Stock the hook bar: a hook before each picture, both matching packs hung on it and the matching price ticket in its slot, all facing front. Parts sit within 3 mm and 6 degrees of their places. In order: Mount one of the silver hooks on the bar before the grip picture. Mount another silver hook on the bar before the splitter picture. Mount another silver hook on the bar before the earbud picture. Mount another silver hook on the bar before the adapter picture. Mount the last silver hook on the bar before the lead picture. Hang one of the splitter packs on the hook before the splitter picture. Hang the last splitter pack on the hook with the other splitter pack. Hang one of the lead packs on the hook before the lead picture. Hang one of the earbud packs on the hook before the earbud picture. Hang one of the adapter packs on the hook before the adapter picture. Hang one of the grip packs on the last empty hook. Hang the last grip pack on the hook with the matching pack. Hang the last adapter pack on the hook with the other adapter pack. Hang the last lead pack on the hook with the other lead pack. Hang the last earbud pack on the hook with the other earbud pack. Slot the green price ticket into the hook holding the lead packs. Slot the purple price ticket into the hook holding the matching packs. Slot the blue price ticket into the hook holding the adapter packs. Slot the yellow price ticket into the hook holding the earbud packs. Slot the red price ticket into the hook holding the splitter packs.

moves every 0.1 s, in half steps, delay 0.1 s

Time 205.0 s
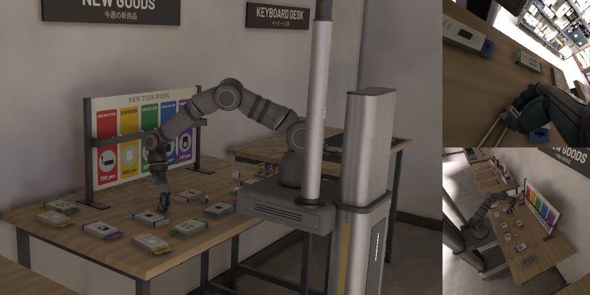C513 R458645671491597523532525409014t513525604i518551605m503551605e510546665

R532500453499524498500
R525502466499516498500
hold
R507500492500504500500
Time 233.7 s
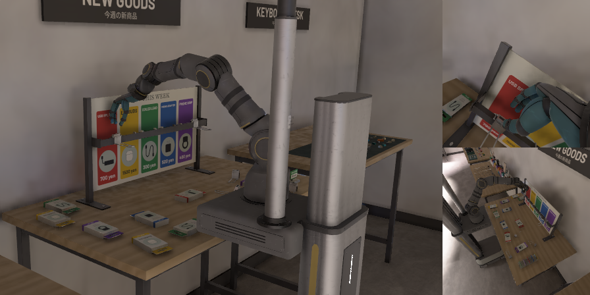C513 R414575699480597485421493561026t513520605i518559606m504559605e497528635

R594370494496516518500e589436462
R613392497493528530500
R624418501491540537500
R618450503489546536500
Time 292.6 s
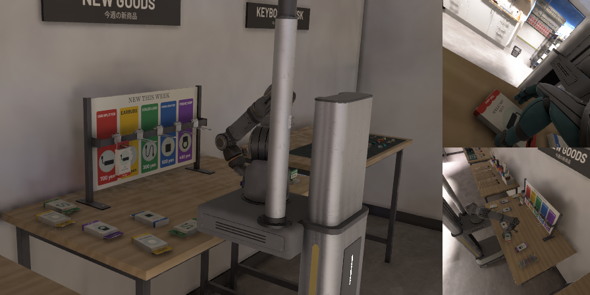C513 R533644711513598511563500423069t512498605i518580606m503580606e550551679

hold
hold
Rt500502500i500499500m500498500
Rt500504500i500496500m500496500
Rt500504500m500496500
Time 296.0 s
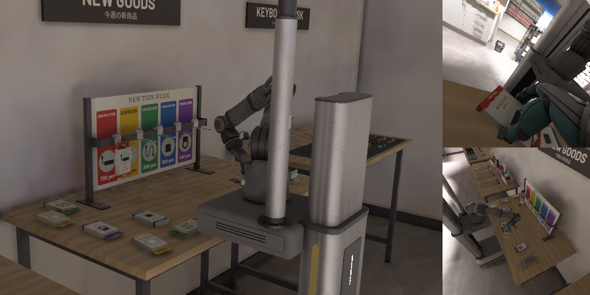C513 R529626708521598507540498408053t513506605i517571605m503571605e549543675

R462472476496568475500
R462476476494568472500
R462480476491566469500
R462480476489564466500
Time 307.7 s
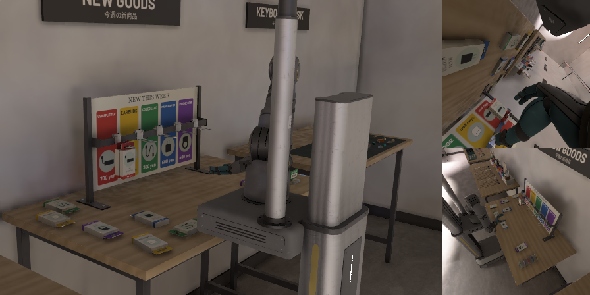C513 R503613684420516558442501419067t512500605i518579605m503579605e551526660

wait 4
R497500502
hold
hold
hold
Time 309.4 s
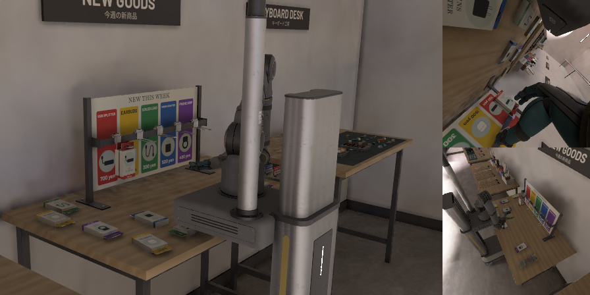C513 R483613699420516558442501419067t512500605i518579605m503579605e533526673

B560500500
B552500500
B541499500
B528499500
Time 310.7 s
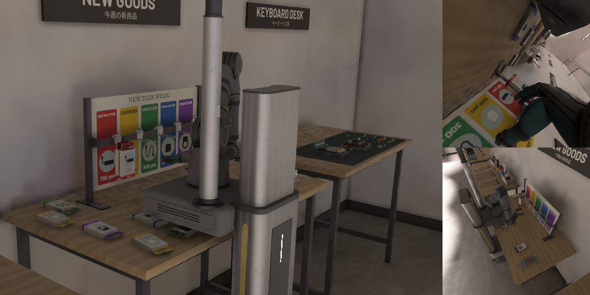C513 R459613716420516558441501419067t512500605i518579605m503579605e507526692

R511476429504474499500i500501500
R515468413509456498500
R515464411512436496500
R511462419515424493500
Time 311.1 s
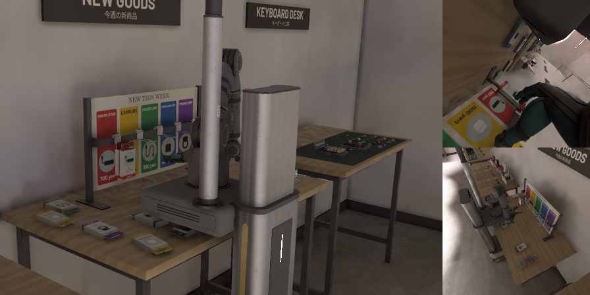C513 R460610708416515551448503414070t512498605i518580605m503581605e506523688

R507462430518420491500
R502464440520418490500
R499466446523418487500
R495466451525420486500
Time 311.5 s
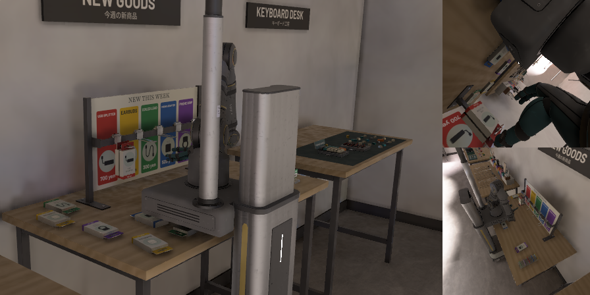C513 R462603691402516508494514401070t512498605i518580605m503581605e501518681

R492466450526422485500
R489464453528424484500
R485464454531424481500
R480464455534426482500
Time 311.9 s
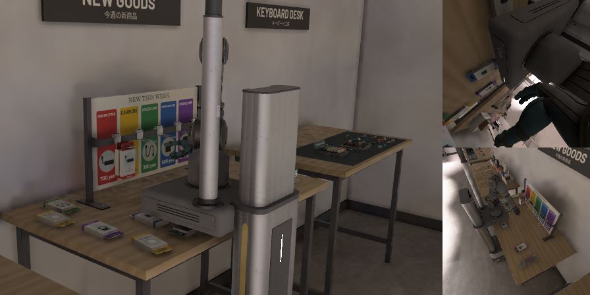C513 R461598681410527467540527412070t512498605i518580605m503581605e495514671

R475464454537428479500
R470462455538430481500
R466462455541432481500
R460464457544432482500
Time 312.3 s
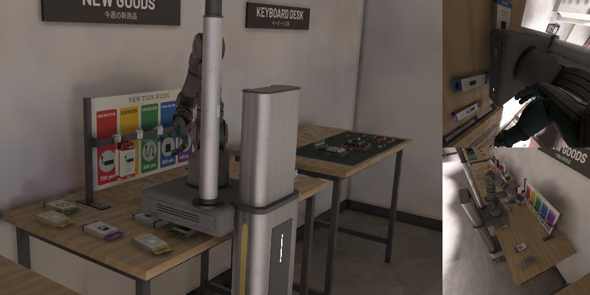C513 R458592673435547441575535445070t512498605i518580605m503581605e492511656

R453466461547434482500
R445466461548436484500
R438468464550438487500
R430472468552438488500
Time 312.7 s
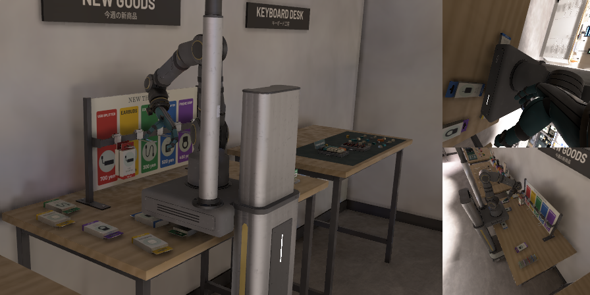C513 R452587665466570437593535488070t512498605i518580605m503581605e493511645

R419478473556440490500
R409482479557440492500
R392490487558442496500
R378498492558442501500
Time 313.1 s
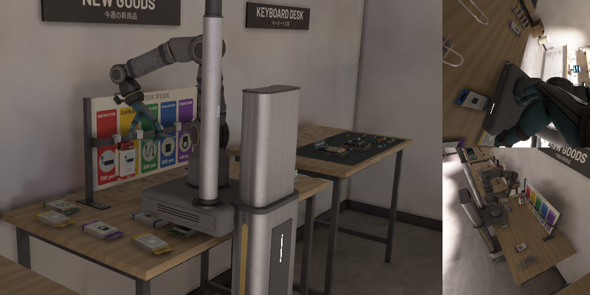C513 R440584661492589455591524532070t512498605i518580605m503581605e491511647

R360512501557446509500e385534610
R345526507557448515500
R338546515550456520500
R337562521541464521500e368572518
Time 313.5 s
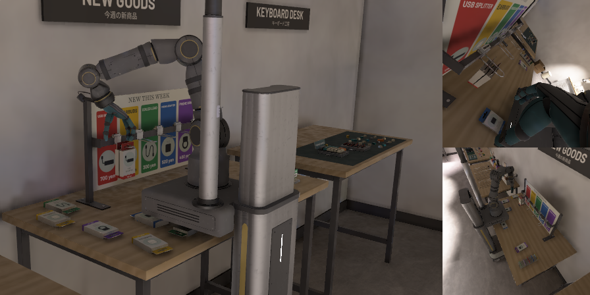C513 R418585661501599486575509566070t512498605i518580605m503581605e474516664

R348580528531474521500
R357594533523482517500
R373612538515488513500
R387628540510494510500
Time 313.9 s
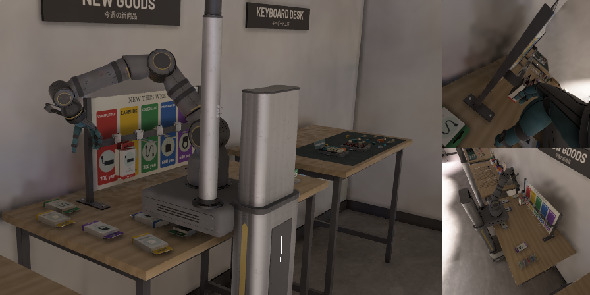C513 R391596665490599506561501579070t512498605i518580605m503581605e453529667

R406642539
R425648534e431616492
R451638528e448604494
R473620521e465586497
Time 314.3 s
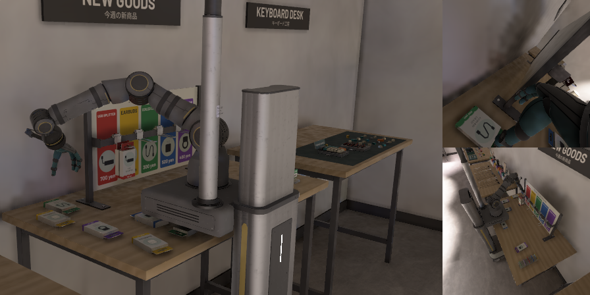C513 R375615670486599510559500581070t512498605i518580605m503581605e438547665

R488590514
R496564508
R499536506
hold
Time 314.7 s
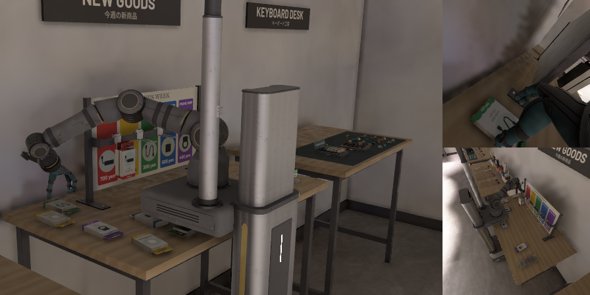C513 R369636673486598510559500581070t512498605i518580605m503581605e433560664

hold
R501500502
hold
hold
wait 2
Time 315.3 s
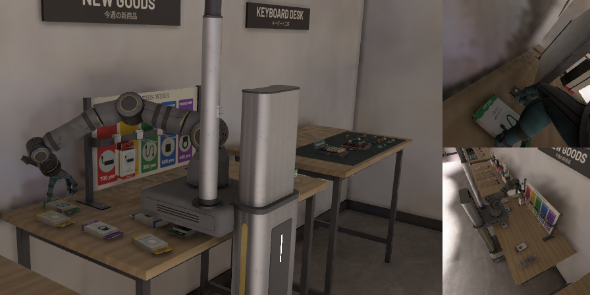C513 R369638673486598510559500581070t512498605i518580605m503581605e432561664

hold
R504498502
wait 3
R503508500
R504518502
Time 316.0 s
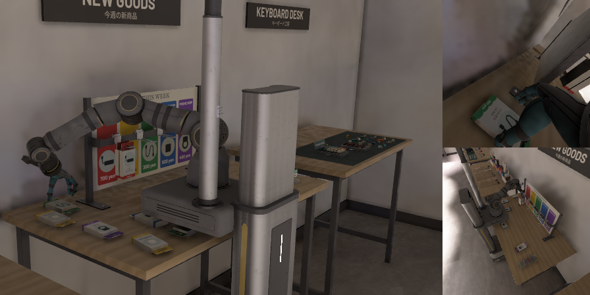C513 R370638673486598510559500581070t512498605i518580605m503581605e432560664

R506532501
R504540502
R503538500
R501532502
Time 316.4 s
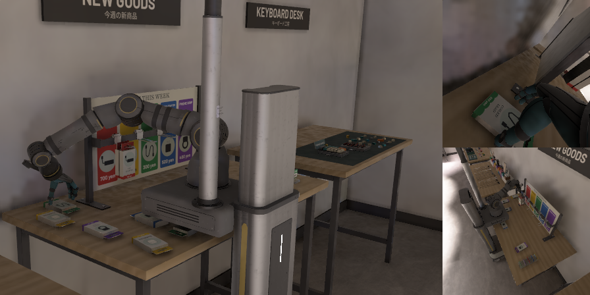C513 R370643673486598510559500581070t512498605i518580605m503581605e432563664

hold
R501508502
hold
Rt500502500i500497500m500497500
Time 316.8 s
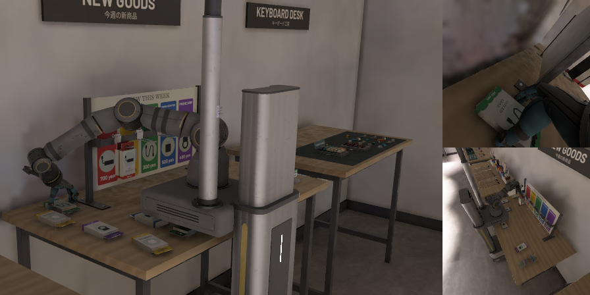C513 R370647673486598510559500581070t512498605i518580605m503581605e431565663

Rt500504500i500495500m500495500
Rt500504500i500495500m500495500
Rt500504500i500495500m500495500
Rt500504500i500495500m500495500
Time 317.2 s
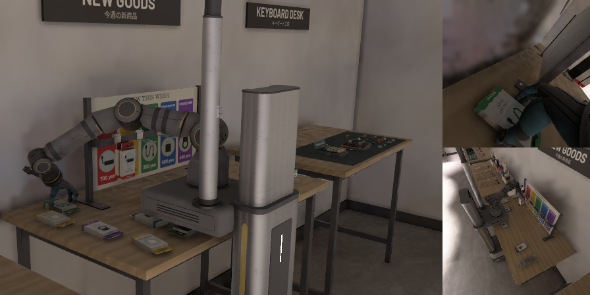C513 R370647673486598510559500581063t512501605i518576605m503577605e431565663

Rt500504500i500495500m500495500
Rt500504500i500495500m500495500
Rt501500500i500499500m501500500
Rt500506500i500497500m500499500
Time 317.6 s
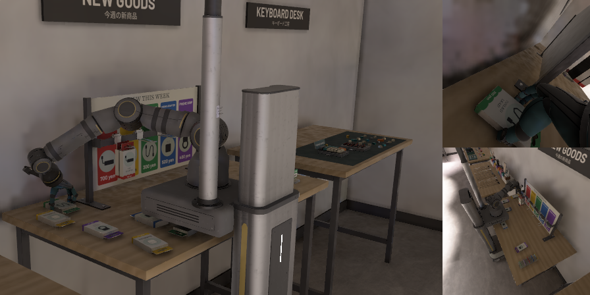C513 R370647673486598510559500581056t513503605i518571605m503571605e431565663

Rt500513500i500493500m500497500
R501496502t500517499i500491499m500495499
R501488502t501515499i500490499
R501476502t501516499i499489499m500494499
R501460502
R501448502
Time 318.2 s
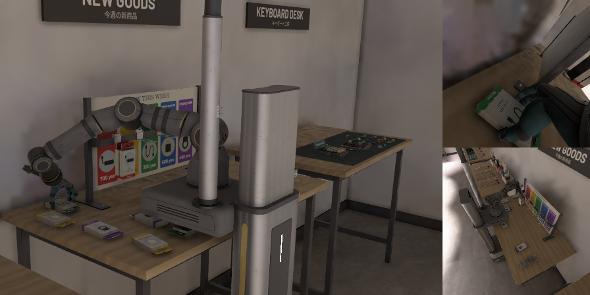C513 R370645673486598510559500581053t512506605i518570605m503571605e431564663

R501446502
R501454502
R501470502
hold
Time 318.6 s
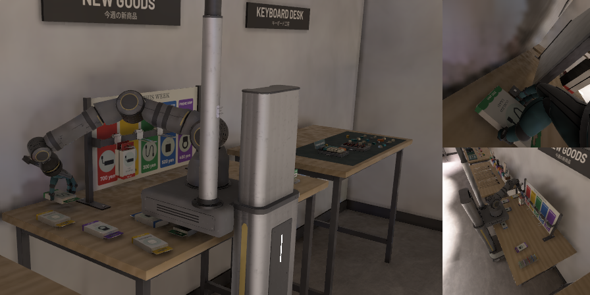C513 R370637673486598510559500581053t512506605i517570605m503571605e433559664

hold
hold
R500478500
R502454499e509478508
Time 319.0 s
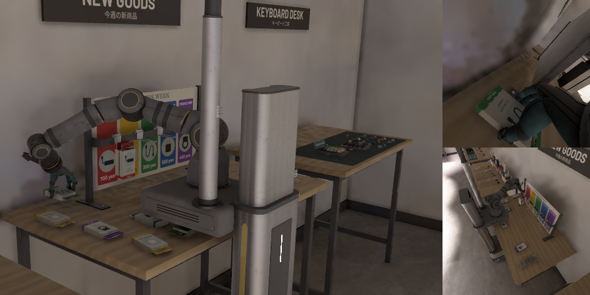C513 R370635673486598510559500581053t512506605i517570605m503571605e433558664

R506414491
R511386484
R519360468
R532350453
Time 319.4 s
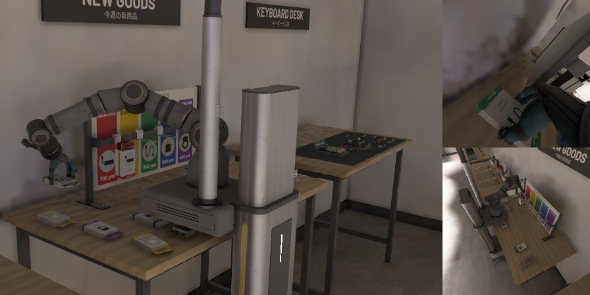C513 R371621671486598510559500581053t512506605i517570605m503571605e435552664

R548348441
R564356432e562408466
R584368429499500498500e577404462
R605384430e593402460
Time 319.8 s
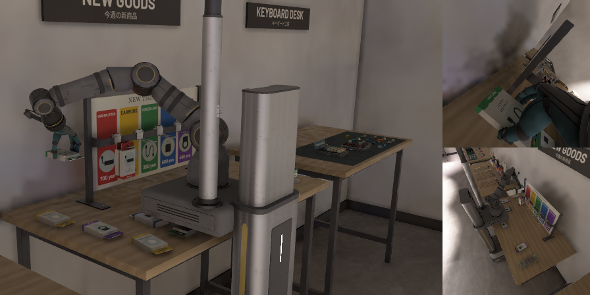C513 R379596661485598510559500581053t512506605i517570605m503571605e443537661

R630406443e616402467
R648430460499504498500
R659458484494518492500
R659480507488536487500
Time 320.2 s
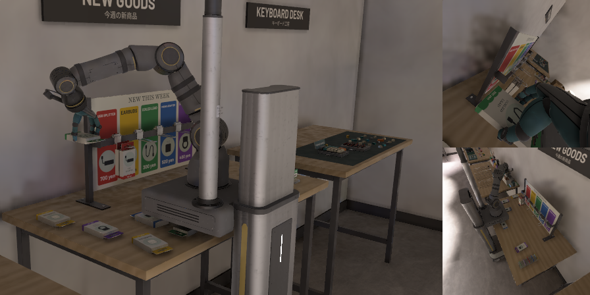C513 R400581652485598510559501581053t512506605i517570605m503571605e461520655

R641498526478556481500
R618508536470570480500
R596516543464580479500
R585518546459582483500
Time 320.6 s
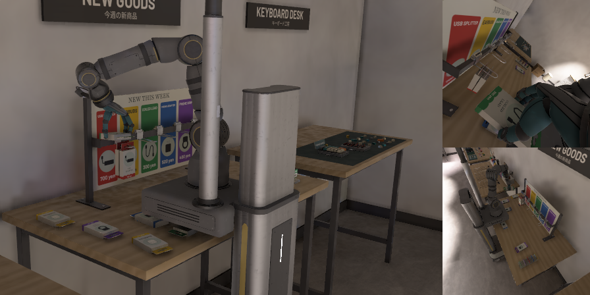C513 R424580655496600500581503558053t512506605i517570605m503571605e479513653

R580522552456582486500
R580524555456580491500
R579526561455580497500
R577528565454580502500
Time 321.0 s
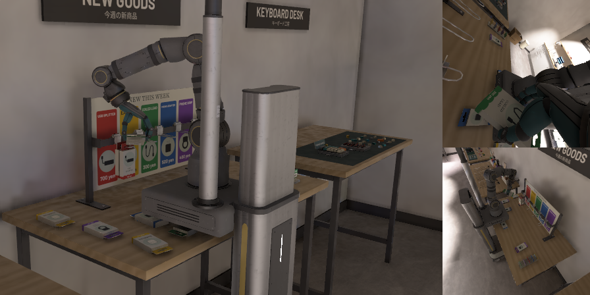C513 R438584662498597476599506513053t512506605i517570605m503571605e485512654

R576532567455580507500
R576534570454578510500
R574536571455578514500
R573536573459578519500
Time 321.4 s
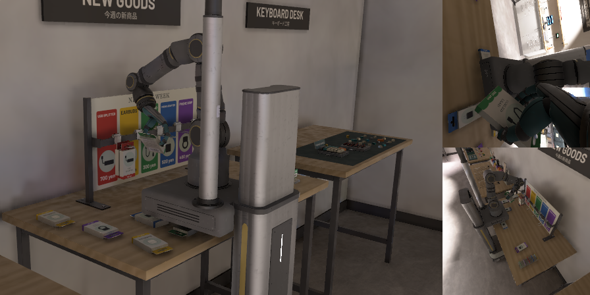C513 R450589673477587456593507465053t512506605i517570605m503571605e490511655

R570538575461578522500
R565538576464578525500
R561540577469578529500
R557540578473580531500
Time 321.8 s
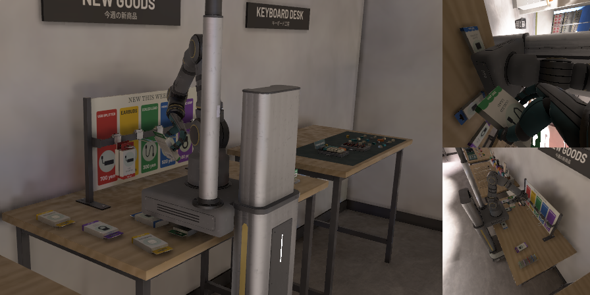C513 R461595685445571455567505426053t512506605i517570605m503571605e489512663

R551540577477580533500e518526587
R547540575481580535500
R539538574487582535500
R531536574491582534500
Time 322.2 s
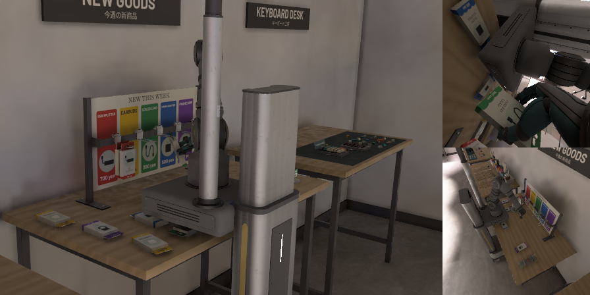C513 R468601699417552480525502403053t512506605i517570605m503571605e491516678

R522534571497584535500
R512534572501582534500
R502532572507580532500
R490530576509574528500
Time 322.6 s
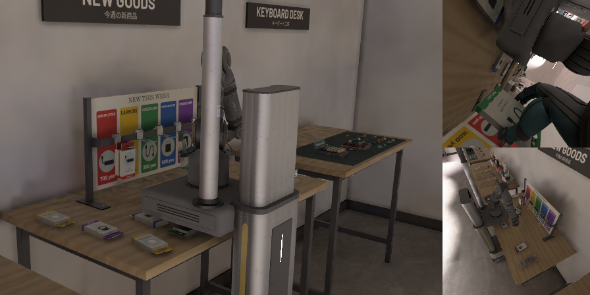C513 R472607712408533522476500403053t512506605i517570605m503571605e497523689

R479524571511558522500
R468518564508542514500
R464510548506524508500
R464504535502514503500
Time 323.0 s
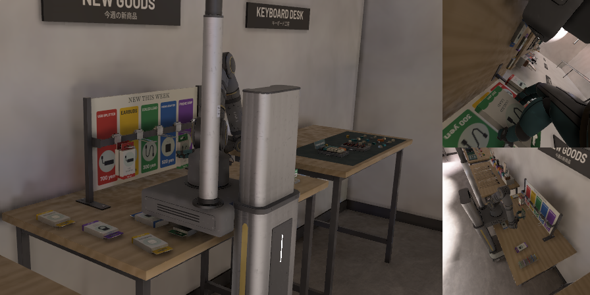C513 R469610725418520553446500416053t512506605i517570605m503571605e501527695

R473500521
hold
hold
hold
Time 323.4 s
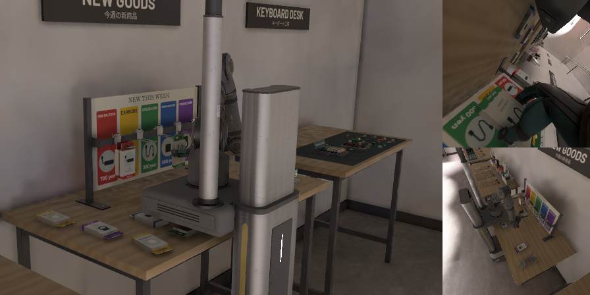C513 R465611729420519556443500418053t512506605i517570605m503571605e500528696

hold
hold
hold
hold
hold
R497500500
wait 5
R494502502501500502500
R488502504502502503500
R485502507i501490500
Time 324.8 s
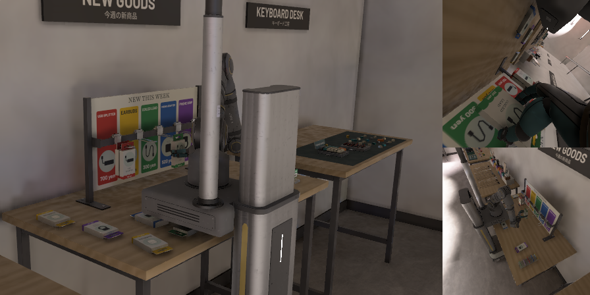C513 R464611729420519556443500418053t512506605i517570605m503571605e500528696

R484500509
R484500509
R483502511
R480502513
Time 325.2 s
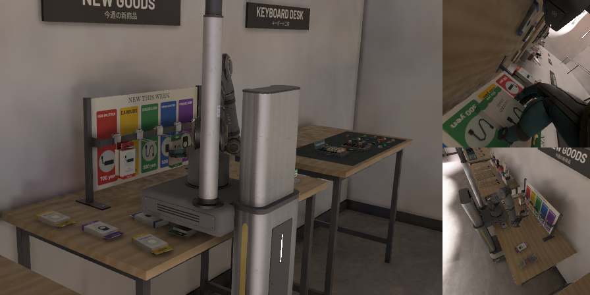C513 R462611730420517557442500419053t512506605i519570606m503571605e499529697

R478504517
R473502521
R470502523
R465500524
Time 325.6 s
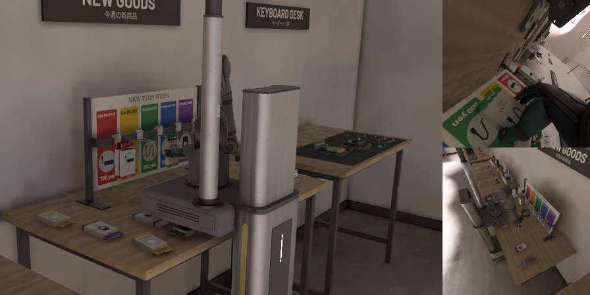C513 R459612733420517557442500419053t512506605i519570606m503571605e498530698

R465500524
R472500519
R478500514
R486500508
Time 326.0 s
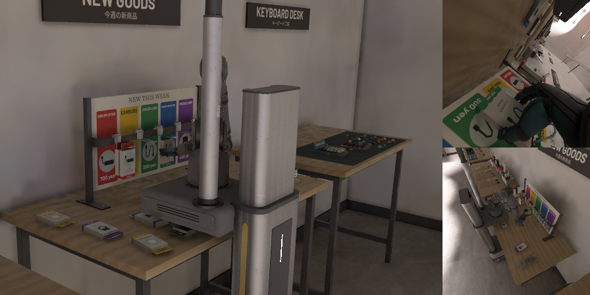C513 R453612737420517557442500419053t512506605i519570606m503571605e496530699

hold
hold
hold
R500500500
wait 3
R498498501
R498498501496500498500
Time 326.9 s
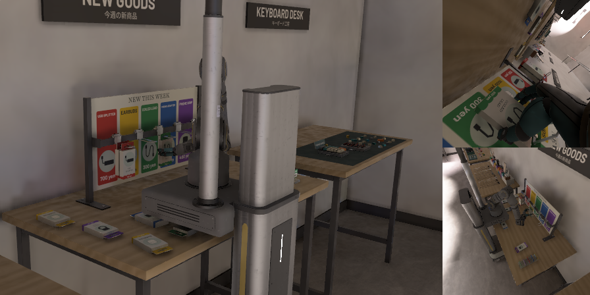C513 R452612737420517557442500419053t512506605i519570606m503571605e495531699

hold
R500500500496500498500
hold
hold
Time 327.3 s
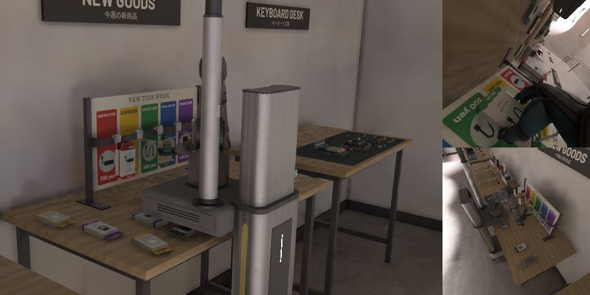C513 R452612737420519557442499419053t512506605i519570606m503571605e495530699

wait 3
Rt502516499i499490499
hold
hold
Rt501508500i500495500m500497500
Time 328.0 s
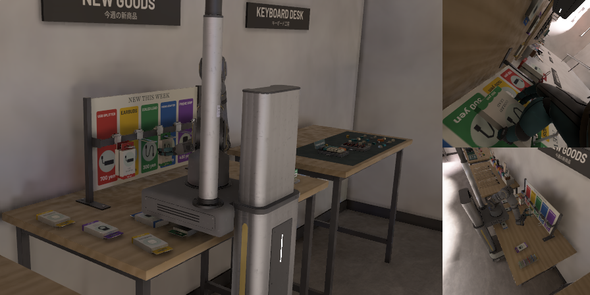C513 R452612737420519557442499419053t513506605i518570606m503571605e495530699

Rt499500500i501500500m500501500
Rt500499500i500501500
Rt500499500i500502500m500502500
Rt500499500i500502500m500502500
Rt500498500i500503500m500503500
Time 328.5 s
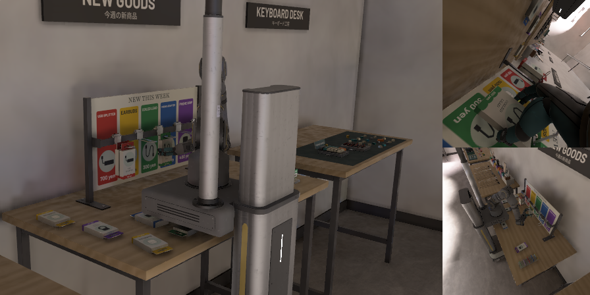C513 R452612737420520557442499419057t513503605i518573606m503573605e495530699

Rt500495500i500506500m500506500
Rt500496500
Rt500498500
hold
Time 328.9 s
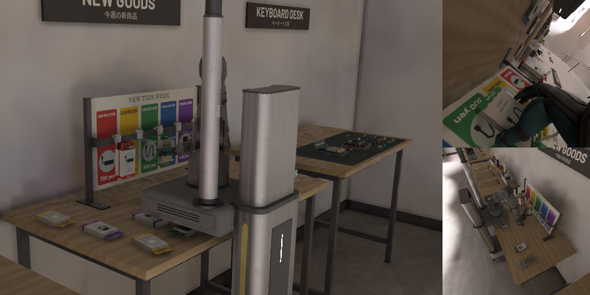C513 R452612737420520557442499419067t512499604i518578606m503579605e495530699

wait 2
R514500492
R530500480
R554494462
R570486447504498499500t500499500i499502500m500502500
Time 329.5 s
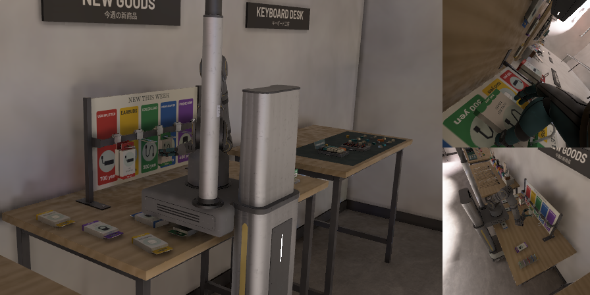C513 R455612735420520557442499419068t512499605i518579606m503579605e496530698

R580464437520490500500
R578442433537480499500m500501500
R559430442554474499500
R536430455563470500500
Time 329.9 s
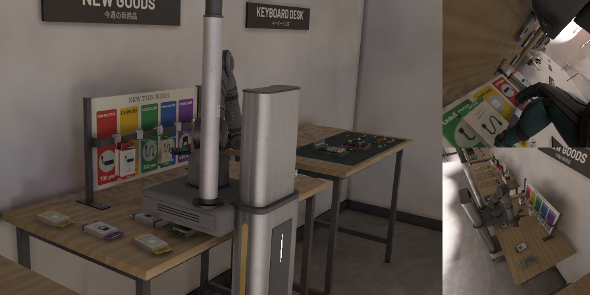C513 R467605725417513554447510416070t512498604i517581606m503581605e500525693

R513434468567468502500
R500440477565466503500
R493444480565466506500
R485448481566466508500
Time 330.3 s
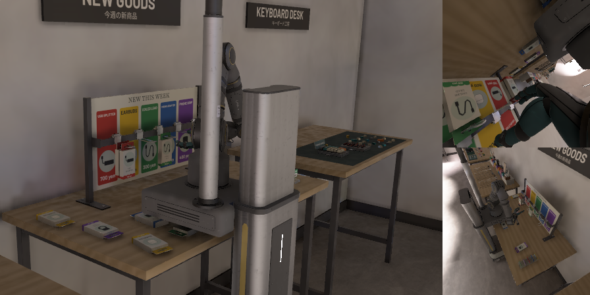C513 R470594719408494539462542417070t512498604i517581606m503581605e501519683

R481450479566468510500
R477450477566468510500
R475452477564466512500
R471452475564466512500
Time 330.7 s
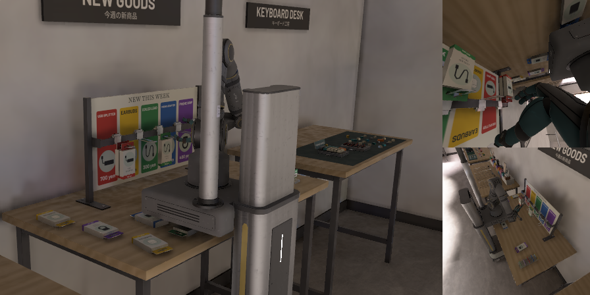C513 R467586715404480519473567431070t512498604i517581606m503581605e499516676

R468456474564466514500
R465458471562466516500
R463462471563466517500
R461464469562464518500
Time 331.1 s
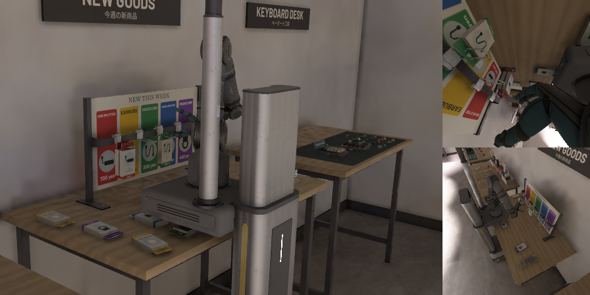C513 R462578709405472490479587455070t512498604i517581606m503581605e498513669

R460466467562464518500
R456470466560464520500
R455474464561464521500
R452476464560464522500
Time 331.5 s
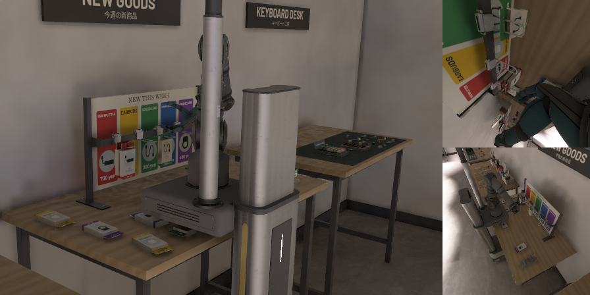C513 R455571702415472456475596488070t512498604i517581606m503581605e496512662

R452480464560464522500
R451484462557464522500
R453488465553466520500
R459492469547470519500
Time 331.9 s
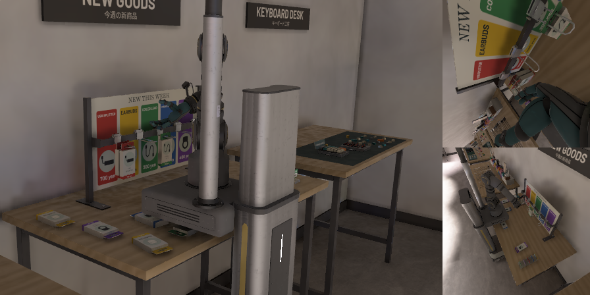C513 R447568694430482431462591515070t512498604i517581606m503581605e495511656

R467494477537476515500
R477498483527482512500
R486498491
hold
